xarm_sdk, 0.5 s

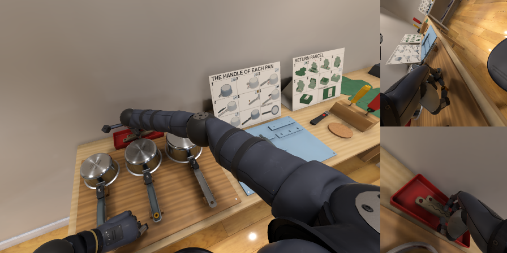R 710 -3 799, -5 -11 -99, 100 -2 -4, 7, tips 18 31 107, 18 61 109, 7 45 63, -10 43 56, -22 41 51. L 295 88 821, 31 -6 -95, 1 100 -6, 5, tips 17 -32 107, 18 -60 108, 7 -45 63, -10 -43 56, -22 -42 51. Base. Head -23 46. Camera 124 -31 1403, 64 -27 -72, -39 -92 0
right.set_servo_cartesian([709.6, -2.6, 799.1, -177.5, 6.2, 89.2])
right.set_gripper_position(63)
right.move_thumb(17.6, 31.0, 107.1)
right.move_index(18.0, 61.2, 108.6)
right.move_middle(6.6, 45.0, 63.0)
right.move_ring(-10.3, 42.5, 56.2)
right.move_little(-21.8, 41.2, 50.8)
left.set_servo_cartesian([295.0, 88.5, 821.1, -176.2, 17.9, -179.7])
left.set_gripper_position(43)
left.move_thumb(16.7, -32.2, 107.0)
left.move_index(18.1, -59.5, 108.5)
left.move_middle(6.6, -44.7, 62.8)
left.move_ring(-10.0, -42.9, 56.0)
left.move_little(-21.7, -42.0, 51.0)
base.move(0.0, 0.0, 0.0)
head.move(-22.9, 45.8)

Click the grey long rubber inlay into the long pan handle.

right.set_servo_cartesian([710.1, -3.4, 833.4, -177.8, 6.2, 89.2])
right.set_gripper_position(119)
right.move_thumb(17.6, 27.0, 107.1)
right.move_index(17.3, 66.5, 108.4)
right.move_middle(6.6, 43.3, 70.8)
right.move_ring(-10.2, 40.5, 62.2)
right.move_little(-21.4, 39.4, 55.8)
left.set_servo_cartesian([295.4, 88.3, 821.3, -176.2, 17.9, -179.7])
left.set_gripper_position(0)
left.move_thumb(16.8, -37.1, 104.1)
left.move_index(19.2, -53.4, 105.4)
left.move_middle(6.6, -44.7, 62.7)
left.move_ring(-10.3, -42.5, 56.3)
left.move_little(-21.3, -41.7, 51.2)
head.move(-23.0, 45.7)
